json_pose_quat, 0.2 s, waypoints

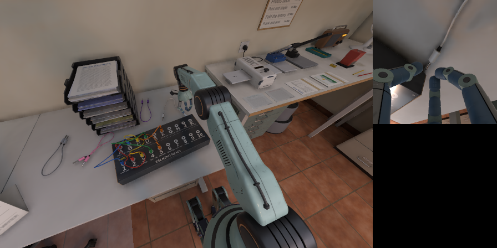R 618 -23 791, -17 -6 -98, 33 -94 0, 15, tips 0 -30 147, 8 4 147, -8 4 147. Base. Camera 53 184 1394, 58 -21 -79, -34 -94 0
{"arm": {"position": [0.618, -0.023, 0.791], "rotation": [0.014, 0.982, 0.166, -0.091], "gripper": 0.015, "thumb": [0.000, -0.030, 0.147], "index": [0.008, 0.004, 0.147], "middle": [-0.008, 0.004, 0.147]}, "base": [0.000, 0.000, 0.000]}

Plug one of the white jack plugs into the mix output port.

{"arm": {"position": [0.623, -0.024, 0.751], "rotation": [0.014, 0.980, 0.172, -0.097], "middle": [-0.007, 0.004, 0.147]}}
